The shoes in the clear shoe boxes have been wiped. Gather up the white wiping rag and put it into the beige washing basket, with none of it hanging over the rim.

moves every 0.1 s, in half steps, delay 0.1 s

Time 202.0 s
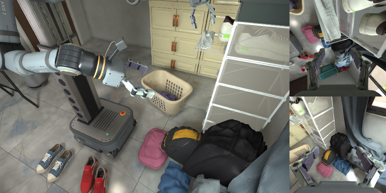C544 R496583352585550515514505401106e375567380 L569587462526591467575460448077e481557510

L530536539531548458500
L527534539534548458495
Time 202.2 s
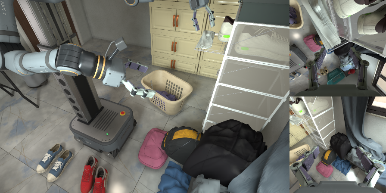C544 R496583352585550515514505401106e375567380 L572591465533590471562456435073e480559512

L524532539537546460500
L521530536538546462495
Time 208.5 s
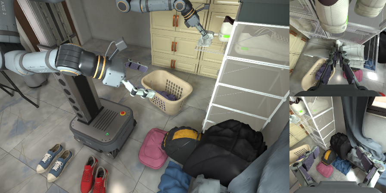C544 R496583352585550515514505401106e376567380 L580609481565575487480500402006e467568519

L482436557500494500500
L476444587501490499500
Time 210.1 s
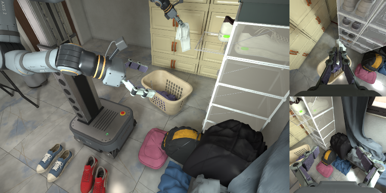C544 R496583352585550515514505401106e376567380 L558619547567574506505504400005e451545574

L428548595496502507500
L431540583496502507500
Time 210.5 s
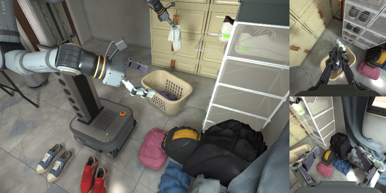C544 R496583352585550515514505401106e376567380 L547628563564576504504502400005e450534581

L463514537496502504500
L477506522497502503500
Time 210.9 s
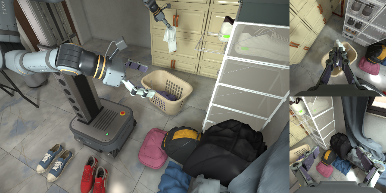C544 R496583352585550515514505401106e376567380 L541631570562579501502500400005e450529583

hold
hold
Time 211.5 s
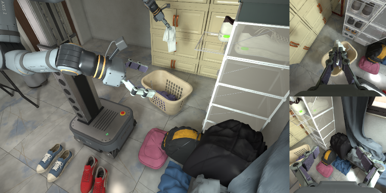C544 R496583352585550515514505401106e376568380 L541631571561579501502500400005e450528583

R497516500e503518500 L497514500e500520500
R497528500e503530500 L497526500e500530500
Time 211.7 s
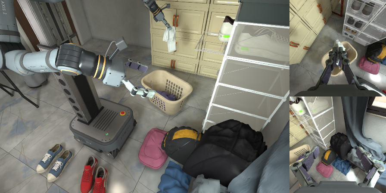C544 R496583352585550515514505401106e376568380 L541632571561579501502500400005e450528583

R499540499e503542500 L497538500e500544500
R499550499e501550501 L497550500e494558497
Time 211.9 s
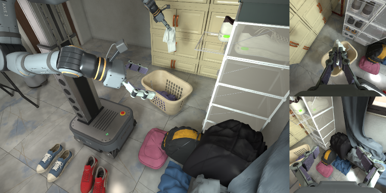C544 R496585352585550515514505401106e376570380 L541634571561579501502500400005e450531583

R499560499e503554503 L499560499e488576495
R497560500e502556504 L499560499e488576495
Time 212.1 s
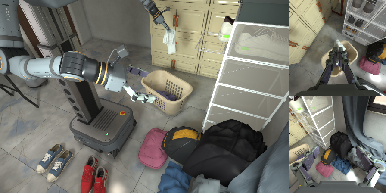C544 R496589352585550515514505401106e376574380 L541638571561579501502500400005e450535583

R496558499e501554501 L499556499e493568496
R496552499e501554501 L497552500e499558499
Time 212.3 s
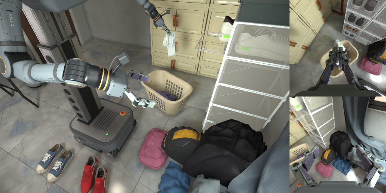C544 R496595352585550515514505401106e376578381 L541643571561579501502500400005e449541583

R496552499e503554500 L497550500e500554500
R497552500e501554501 L497552500e499556499
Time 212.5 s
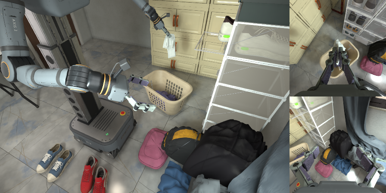C544 R496599352585550515514505401106e376583381 L541648571561579501502500400005e448546583

R497550500e503554500 L499550499e500554500
R499552499e503554500 L499552499e500556500
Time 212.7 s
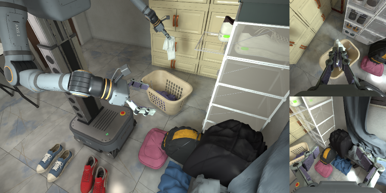C544 R496604352585550515514505401106e376587381 L541653571561579501502500400005e448551583

R499550499e503556500 L499548499e501552501
R499554499e503554500 L497550500e500556500
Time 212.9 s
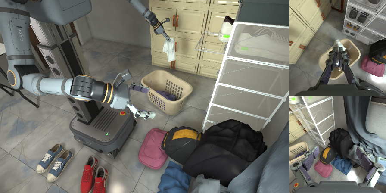C544 R496608352585550515514505401106e376592381 L541657571561579501502500400005e448555583

R497552500e501554501 L497550500e500554500
R497550500e501554501 L497550500e501552501
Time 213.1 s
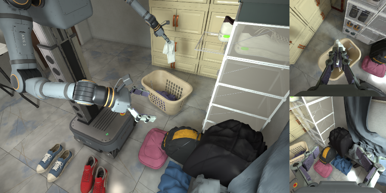C544 R496613352585550515514505401106e376596381 L541661571561579501502500400005e448560583

R497552500e501556499 L499550499e501554501
R497552500e503556500 L499552499e500554500
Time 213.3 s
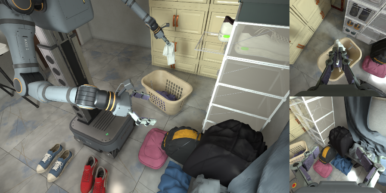C544 R496617352585550515514505401106e376600381 L541666571561579501502500400005e448564583

R499554499e503556500 L497552500e500556500
R499554499e503554500 L497552500e499556499
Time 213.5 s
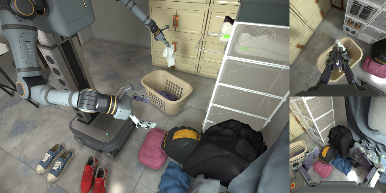C544 R496622352585550515514505401106e376605381 L541670571561579501502500400005e449569583

R497552500e501554501 L497550500e500554500
R497550500e500554500 L497548500e500552500
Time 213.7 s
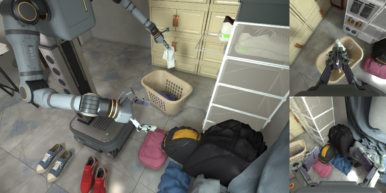C544 R496626352585550515514505401106e376610381 L541675571561579501502500400005e448573583

R497550500e500552500 L499548499e500552500
R499550499e503552500 L499548499e500552500
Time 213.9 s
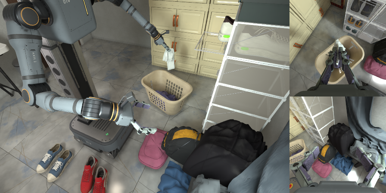C544 R496631352585550515514505401106e376614381 L541679571561579501502500400005e448578583

R499550499e503552500 L499548499e500552500
R499550499e503552500 L497550500e500554500
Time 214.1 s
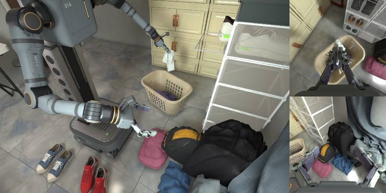C544 R496635352585550515514505401106e376618381 L541684571561579501502500400005e448582583

R497548500e501552499 L497546500e504548501
R497540500e500552497 L497540500e510534504
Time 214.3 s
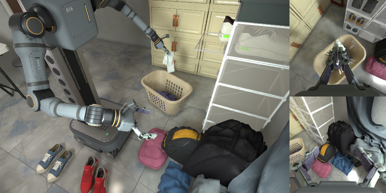C544 R496639352585550515514505401106e376623381 L541688571561579501502500400005e448586583

R497530500e501542496 L499528499e514520505
L499516499e510510504
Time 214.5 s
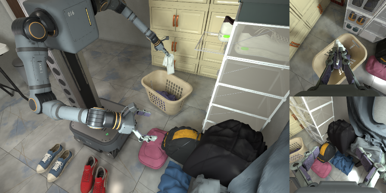C544 R496643352585550515514505401106e376627381 L541692571561579501502499400005e449590583

hold
hold
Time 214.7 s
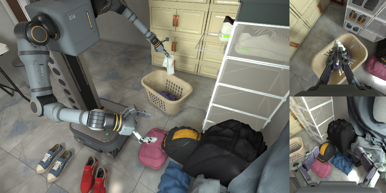C544 R496645352585550515514505401106e376630380 L541694571561579501502500400005e450591583

hold
hold
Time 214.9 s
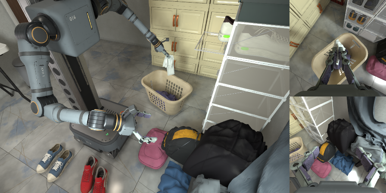C544 R496645352585550515514505401106e376630380 L541694571561579501502500400005e450591583

R497504500 L497500500
R497510500e501510501 L497506500e499510499
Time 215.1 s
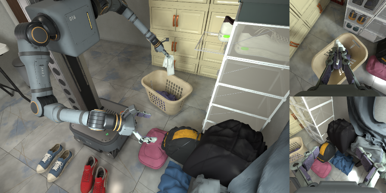C544 R496645352585550515514505401106e376630380 L541694571561579501502500400005e450591583

R497520500e501520501 L497518500e500520500
R499532499e503534500 L497530500e500532500
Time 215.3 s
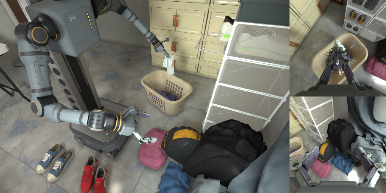C544 R496646352585550515514505401106e376630380 L541694571561579501502500400005e450591583

R499542499e503544500 L499542499e500546500
R499552499e501552501 L500552500e496560499
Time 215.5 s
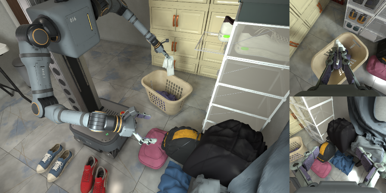C544 R496648352585550515514505401106e376633380 L540697571561579501502500400005e450594583

R497562500e502558504 L500562500e490576496
R497566500e502560504 L499564501e488580495
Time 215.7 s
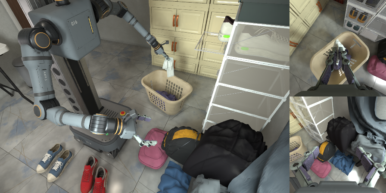C544 R496652352585550515514505401106e376637380 L541701571561579501502500400005e450598583

R497562500e502558504 L497560500e491572497
R499556499e503556503 L499554499e496562499
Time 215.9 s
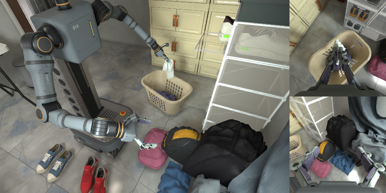C544 R496658352585550515514505401106e376642381 L541707571561579501502500400005e449605583

R499554499e501556501 L499552499e499558499
R499554499e501556501 L499554499e499558499
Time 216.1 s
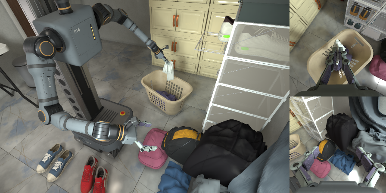C544 R496663352585550515514505401106e376646381 L541712571561579501502500400005e448610583

R500556500e501558501 L497554500e499560499
R499554501e501556501 L497552500e500556500
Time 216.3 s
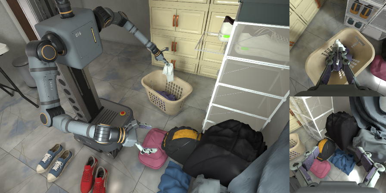C544 R496668352585550515514505401106e376651381 L541716571561579501502500400005e448615583

R497550500e503554500 L499548499e501552501
R497548500e501552499 L499548499e501550501
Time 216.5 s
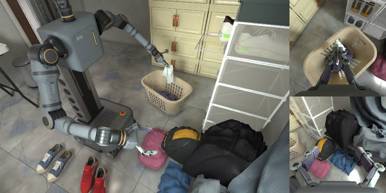C544 R496672352585550515514505401106e376656381 L540721571561579501502500400005e448619583

R499550499e501554499 L499550499e500554500
R499554499e501556501 L499552501e499558499
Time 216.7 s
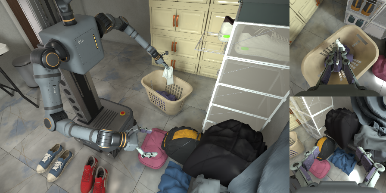C544 R496677352585550515514505401106e376660381 L541725571561579501502500400005e448623583

R499554499e501554501 L499552501e500556500
R497554500e501554501 L499552501e500556500
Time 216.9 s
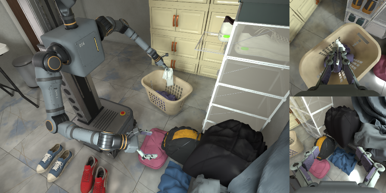C544 R496681352585550515514505401106e376664381 L540730571561579501502500400005e448628583

R497552500e501554501 L499552499e500556500
R497552500e501556501 L499550499e500554500
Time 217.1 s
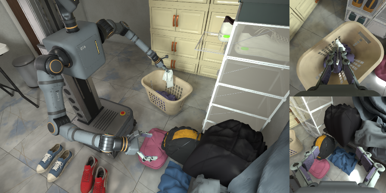C544 R496686352585550515514505401106e376669381 L541734571561579501502500400005e448633583

R500550500e503554500 L499550499e501552501
R500552500e503556500 L499550499e501552501
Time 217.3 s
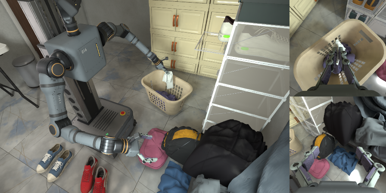C544 R496690352585550515514505401106e376673381 L540739571561579501502500400005e448637583

R500554500e503556500 L497552500e500556500
R499554499e501554501 L499552501e500556500
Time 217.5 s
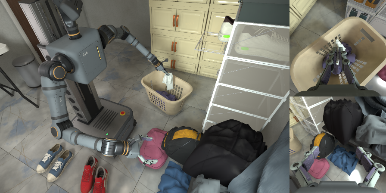C544 R496694352585550515514505401106e376678381 L540743571561579501502500400005e449641583

R497552500e500554500 L499550501e500554500
R497548500e501554499 L500548500e501550501
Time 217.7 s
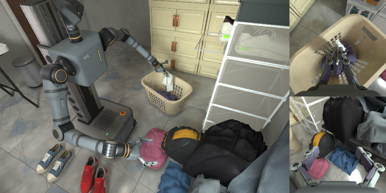C544 R496699352585550515514505401106e376682381 L540748571561579501502500400005e448646583

R497542500e500552497 L499542499e510536504
R499534499e501546496 L499532499e514524505
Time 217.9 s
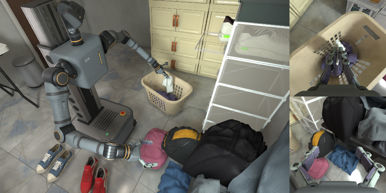C544 R496703352585550515514505401106e376687381 L541752571561579501502500400005e449650583

R499522499e503530497 L499520499e510514504
hold
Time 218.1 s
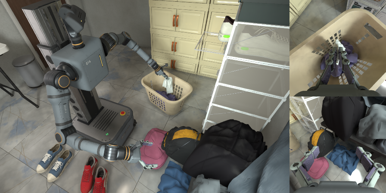C544 R496707352585550515514505401106e376691380 L540755571561579501502500400005e450653583

hold
hold
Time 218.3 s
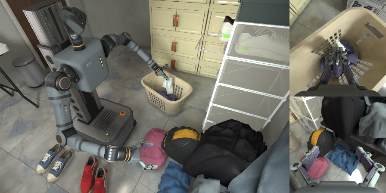C544 R496708352585550515514505401106e376693380 L541757571561579501502500400005e450653583

hold
L500516503
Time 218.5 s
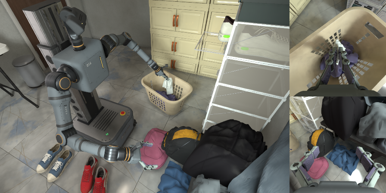C544 R496708352585550515514505401106e376693380 L541757571561579501502500400005e450653583

L499540504
L499570504501498501500
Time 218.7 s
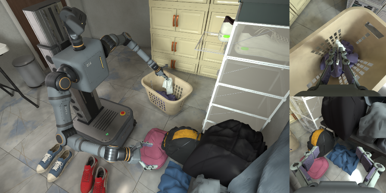C544 R496708352585550515514505401106e376693380 L541757571561579501502500400005e450654583

L499594499
R500498500 L498614496500500503500
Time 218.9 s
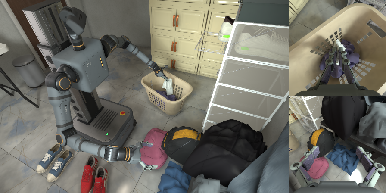C544 R496708352585550515514505401106e376693380 L541762572561579501502500400005e446662581

L498626496
L498620496500500503500
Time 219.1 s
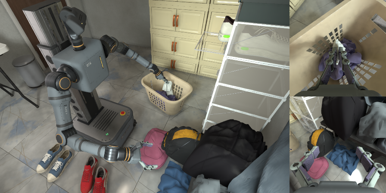C544 R496708352585550515514505401106e376693380 L541771572561579502503500400005e443674575

L498602496502500504500
L497576497
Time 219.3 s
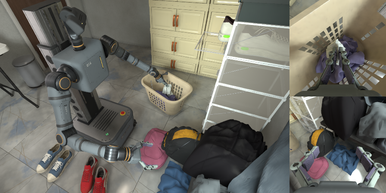C544 R496708352585550515514505401106e376693380 L541781571560580501502499400005e445683566

L499554499501500501540
L497530500501500501540
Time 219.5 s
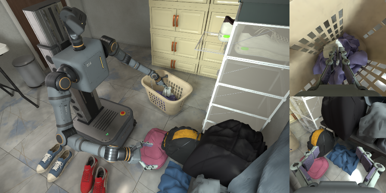C544 R496708352585550515514505401106e376693380 L541788571559581501502500400005e448687559

L499514501501500501540
hold
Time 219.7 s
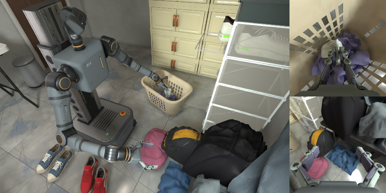C544 R496708352585550515514505401106e376693380 L541792571559581501502500400014e450689555

hold
hold
